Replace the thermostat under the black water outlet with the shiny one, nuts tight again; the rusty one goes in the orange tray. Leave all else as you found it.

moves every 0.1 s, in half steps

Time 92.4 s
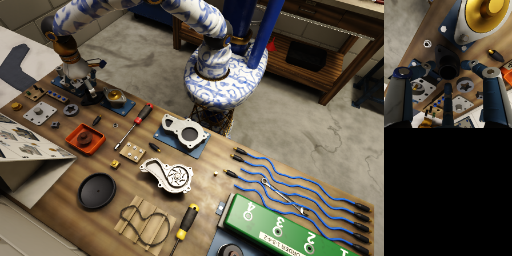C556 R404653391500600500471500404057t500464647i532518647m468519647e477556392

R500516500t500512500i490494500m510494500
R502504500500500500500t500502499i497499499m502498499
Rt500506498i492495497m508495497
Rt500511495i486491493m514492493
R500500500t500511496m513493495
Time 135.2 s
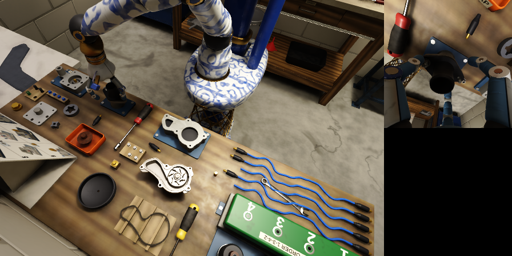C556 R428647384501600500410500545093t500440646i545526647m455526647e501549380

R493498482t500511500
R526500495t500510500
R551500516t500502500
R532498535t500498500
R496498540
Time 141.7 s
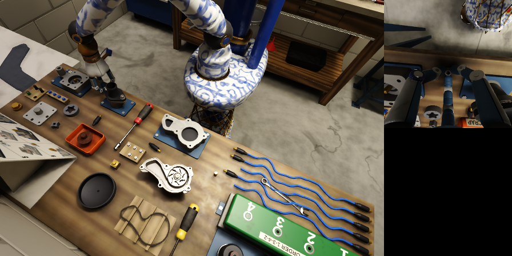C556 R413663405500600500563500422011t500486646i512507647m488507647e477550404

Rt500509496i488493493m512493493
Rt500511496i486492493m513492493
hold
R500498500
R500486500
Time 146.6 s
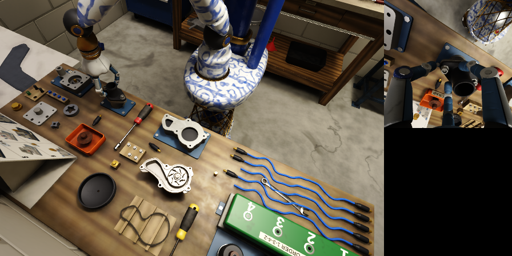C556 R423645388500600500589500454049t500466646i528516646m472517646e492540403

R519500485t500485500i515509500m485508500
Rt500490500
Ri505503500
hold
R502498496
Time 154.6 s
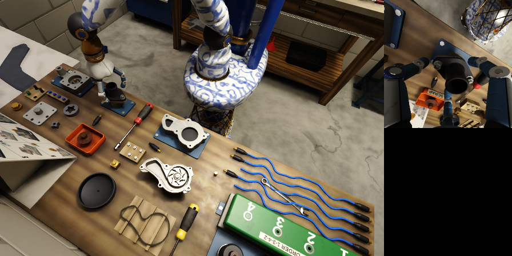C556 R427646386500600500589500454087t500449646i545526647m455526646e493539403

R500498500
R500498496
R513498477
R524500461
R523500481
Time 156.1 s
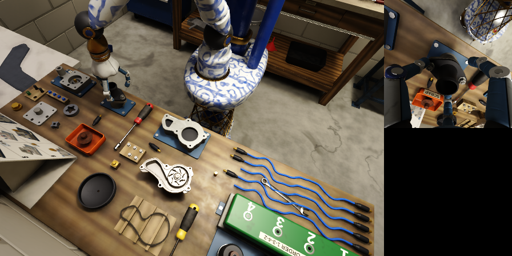C556 R431646387500600500589500454086t500451647i545526647m455526646e495538404

R508500454t500497499
R523498479t500498500
R516500511
R511500525
R511500525
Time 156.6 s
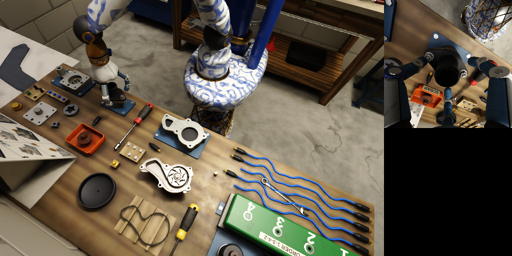C556 R431646382499600500590501455089t500445647i545526647m455526646e496537403

R517500523
R521500515t500506500
R519500515t500508500
R507500518t500510500
R474500505t500509500
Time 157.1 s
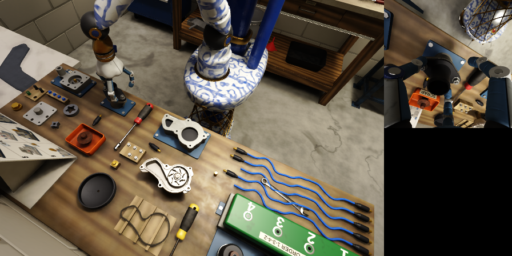C556 R435646387500600500589500454088t500448647i545526647m455526646e498536406

R449500484t500501500e467524475
R472502465t500498500e483518471
R510500456t500497500
R521498481
R516500511
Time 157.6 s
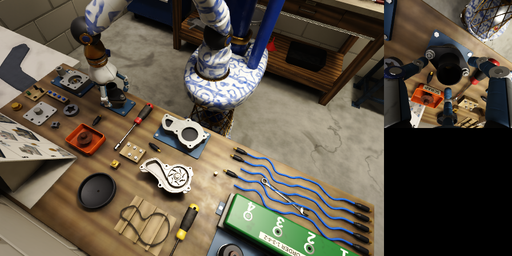C556 R431646381500600500589500454087t500448647i545526647m455526646e496538401

R511500525
R511500525
R517500521
R521500513t500507500
R519500515t500509500
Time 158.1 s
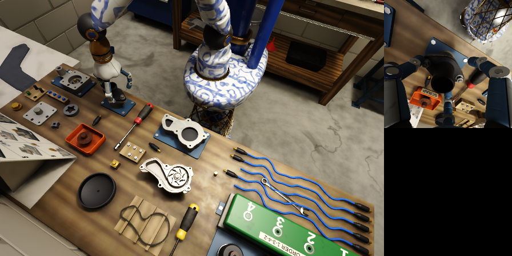C556 R433646385499600500589500455092t500441646i545526647m455526646e498536404

R507498518t500510500
R474500505t500509500
R449500486t500501500
R470502465t500498500
R508500456t500497500
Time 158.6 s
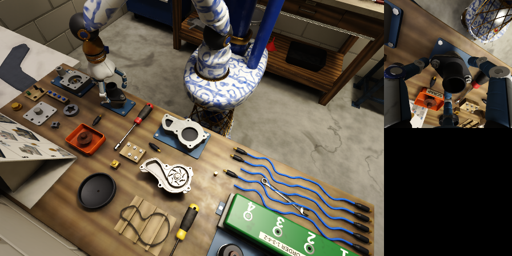C556 R428646385500600500589500454086t500451646i545526647m455526646e494539402

R523498479
R516498511
R511500525
R511500525
R519500521
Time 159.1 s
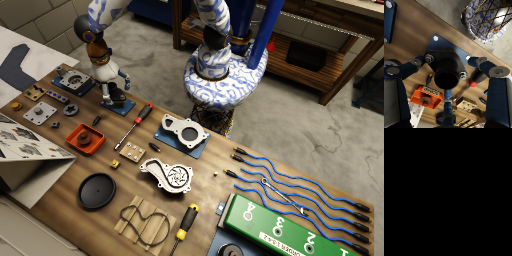C556 R432646384499600500589500455091t500442646i545526647m455526646e497537403

R521500513t500506500
R519500515t500508500
R507500518t500510500
R474500505t500509500
R447500486t500501500
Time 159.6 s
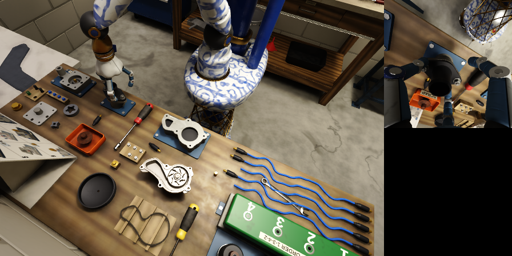C556 R433646387500600500589500454086t500450646i545526647m455526646e497537405

R470502465t500498500
R510500456t500497500
R523498479
R516498511
R511500525
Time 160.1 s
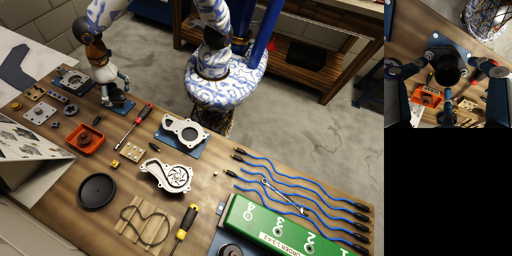C556 R431646381500600500589500455088t500448646i545526647m455526646e496538402

R511500525e510494506
R519500521e512494503
R522500511t500507500
R517500515
R507500520t500511500
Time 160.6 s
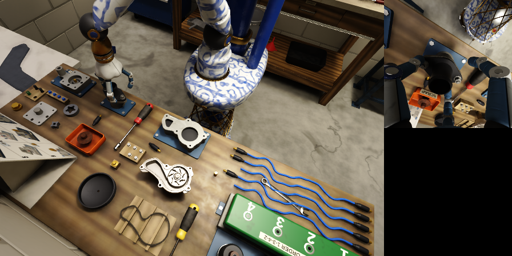C556 R434646386500600500589500454091t500443646i545526647m455526646e498536404

R476500505t500509500
R449500484t500502500
R470502463t500498500
R508500456t500497500
R523498481
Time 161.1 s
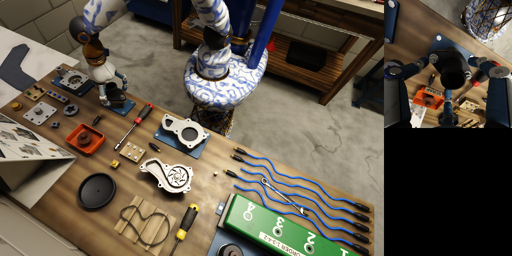C556 R429647382500600500589500454087t500450646i545526647m455526646e495539401

R515498513
R509500524
R511500525
R519500521
R521500515
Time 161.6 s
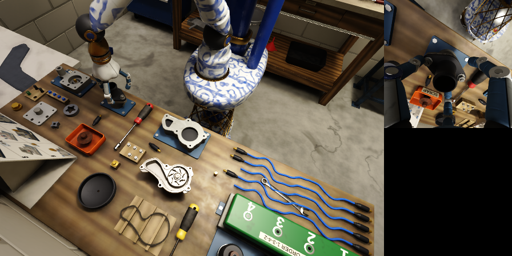C556 R432646385499600500589501455092t500441646i545526647m455526646e497537404

R517500517t500509501
R507500518t500510501
R474500505t500509500
R446500490t500502500
R457500486t500498500
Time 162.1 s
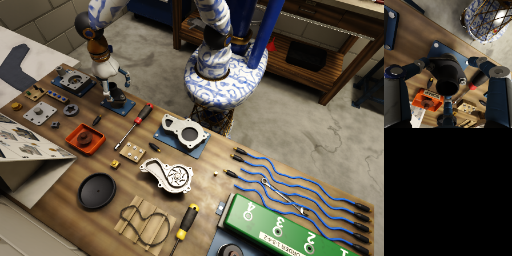C556 R431646387500600500589500454086t500451647i545526647m455526646e495538403

R484500495
hold
Rt500499500
R502500496
R513498477
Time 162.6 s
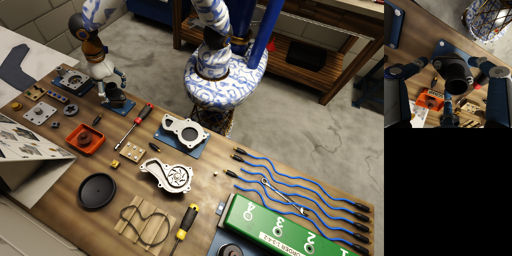C556 R427647385500600500589500454088t500448647i545526647m455526646e493539403

R524500461
R523500479
R516500511
R511500525
R511500525
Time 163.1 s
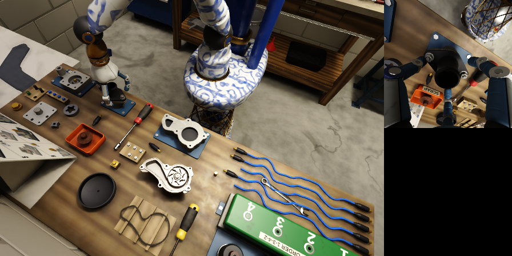C556 R431647382499600500589501455089t500446647i545526647m455526646e496538403

R519500519
R521500513t500507500
R517500515t500509500
R505500518t500510499
R474500505t500508499
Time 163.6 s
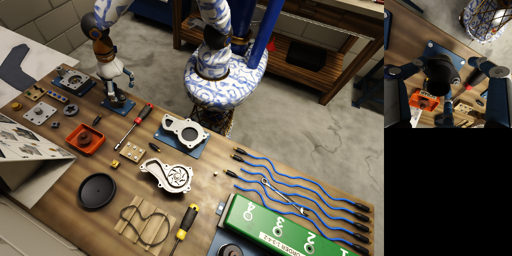C556 R435647387500600500589500454088t500447647i545526647m455526646e498536406

R449500486t500501500e467524475
R470500465t500498501e483520471
R508500456t500497501
R523498481
R516500511
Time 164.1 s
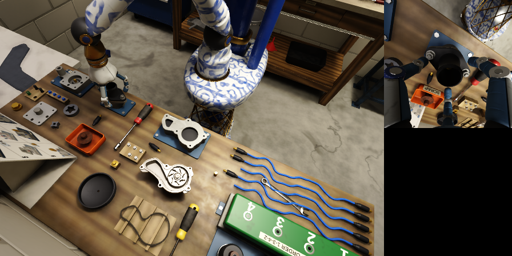C556 R430647381500600500589500454087t500448647i545526647m455526646e496539401

R511500523
R513500525
R519500521
R521500513t500507500
R517500515t500509499
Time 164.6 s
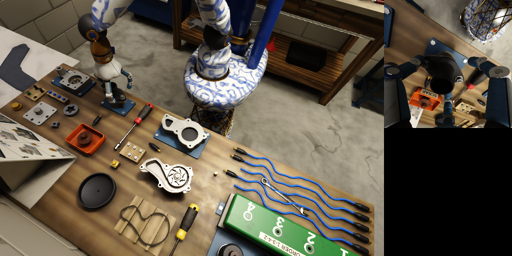C556 R434647386499600500589500455092t500441647i545526647m455526646e498537404

R505500518t500510499
R474500505
R449500484t500500501
R470500463t500497501
R508500456
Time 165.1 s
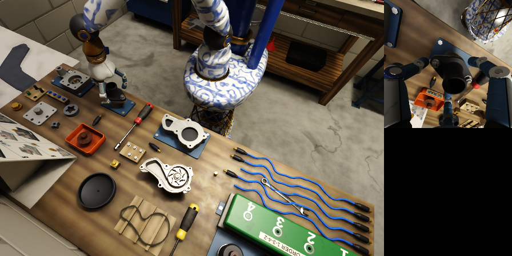C556 R428647384500600500589500454087t500449647i545526647m455526646e494539402

R523498481
R516498511
R511500525
R511500525
R517500521
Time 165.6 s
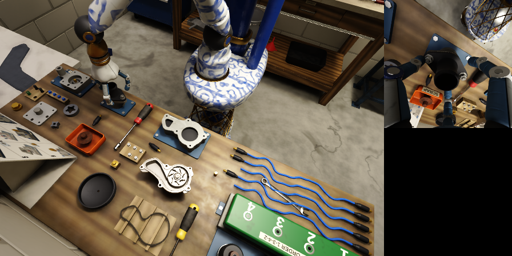C556 R432647384499600500589501455092t500442647i545526647m455526646e497537403

R521500513t500507500
R519500515t500509500
R507500520t500510500
R474500507t500509500
R447500486t500501500
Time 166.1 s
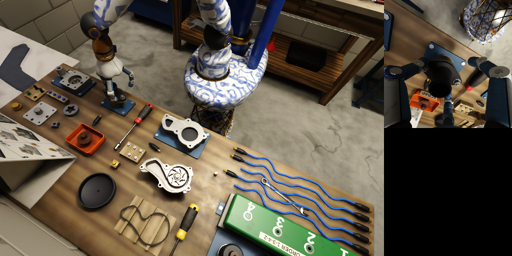C556 R433647387500600500589500454086t500450647i545526647m455526646e497537405

R468500465t500498500
R504500458t500497500
R523498481
R520498509
R513500519
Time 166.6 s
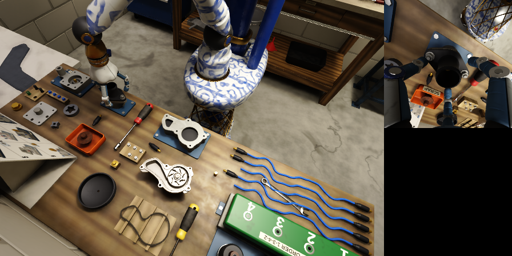C556 R431647382499600500589500455088t500447647i545526647m455526646e496538402

R509500516
R511500515
R509500514t500506500
R491502518t500508500e492504496
R473502515t500510500e480512491
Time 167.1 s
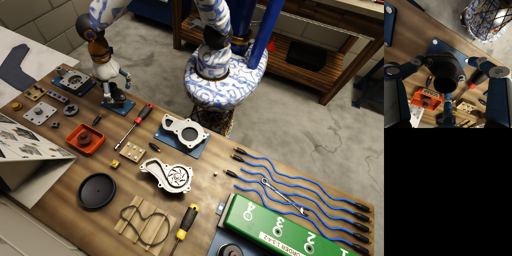C556 R431647386500600500589500455089t500445646i545526647m455526646e496538403

R468500499e480514489
R481500481t500499500e487512487
R509500468e505502488
R532500465e520492493
R531498487e520490501
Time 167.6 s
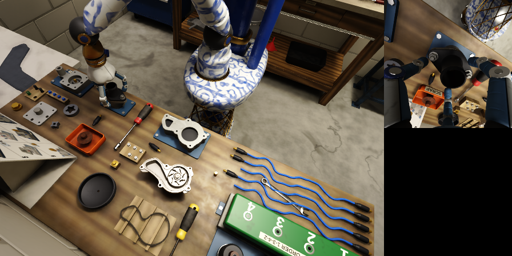C556 R430647380500600500589500454087t500448646i545526647m455526646e495539400

R515498515t500499500
R503500522
R503500520
R507500522
R505502524t500497500
